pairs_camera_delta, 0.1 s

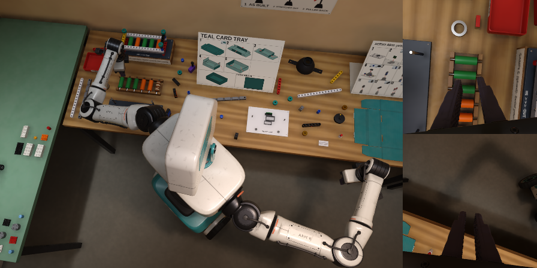R 600 197 1262, 5 31 95, -99 11 1, 16. L -407 -326 1570, -12 22 97, -9 -97 21, 28. Base. Camera 1524, -4 -30 -95

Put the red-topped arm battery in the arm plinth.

R: position x=+0 y=+0 z=+0 | L: position x=-53 y=-1 z=+38 rotation rx=-1.3 ry=-3.1 rz=+5.2 | base forward=+0 left=+0 turn_left=+0.0
